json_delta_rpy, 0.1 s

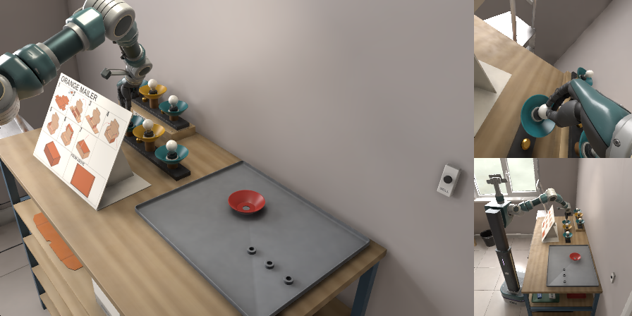R 515 -548 130, 0 1 -100, 99 11 0, 1, tips 15 39 124, 23 57 125, 6 53 124, -10 40 65, -21 39 59. Base. Camera -915 -238 787, 76 -40 -52, -45 -89 3

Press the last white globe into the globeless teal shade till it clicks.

{"arm": {"position": {"x": -0.3, "y": 0.3, "z": -3.4}, "rotation": {"roll": 0.0, "pitch": -0.2, "yaw": 0.0}, "grip": 0.06, "middle": {"middle_x": 0.1, "middle_y": 0.9, "middle_z": 0.4}}}
